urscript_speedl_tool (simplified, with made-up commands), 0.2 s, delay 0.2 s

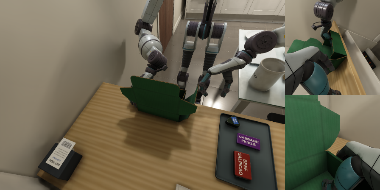R -84 639 434, 0 80 -60, -94 -20 -27, 44, tips 33 29 152, 29 93 155, 6 93 154. L 269 553 405, -16 81 -56, 98 7 -18, 60, tips 22 -18 153, 30 -99 154, 6 -98 154. Base. Camera 1500, -10 79 60, 99 13 0

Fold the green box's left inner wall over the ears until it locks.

right: speedl(in_tool([0.000, 0.000, 0.000, 0.00, 0.00, 0.00]), a=5)
right: rq_move(147)
right: set_thumb([0.000, 0.000, 0.000])
right: set_index([0.000, 0.000, 0.000])
right: set_middle([0.000, 0.000, 0.000])
left: speedl(in_tool([-0.044, -0.097, -0.022, 0.12, 0.47, 0.11]), a=5)
left: rq_move(124)
left: set_thumb([0.000, 0.000, 0.000])
left: set_index([0.000, 0.000, 0.000])
left: set_middle([0.000, 0.000, 0.000])
set_base([0.000, 0.000, 0.00])
